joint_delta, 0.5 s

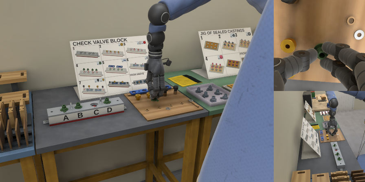R joints 119 42 -124 125 -67 9 10, 630 -224 56, 1 0 -100, -93 37 -1, 4, tips 0 -14 176, 15 14 178, -15 12 178. Torso joints 638. Camera -52 579 520, 65 -65 -39, -71 -70 0

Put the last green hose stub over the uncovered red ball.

R566479550481452600575496t500504499i500496499m500497499
